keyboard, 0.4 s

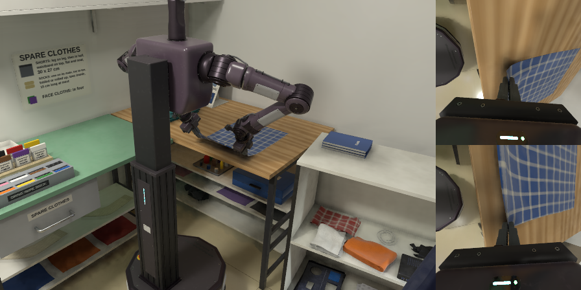R 150 811 1611, 15 84 52, 55 -51 66, 2. L -87 811 1807, 47 84 25, 55 -51 67, 2. Base. Camera 1661, 1 43 90, 100 -2 0

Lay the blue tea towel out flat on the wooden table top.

R> f1 s1 x2 L> f1 s1 x2
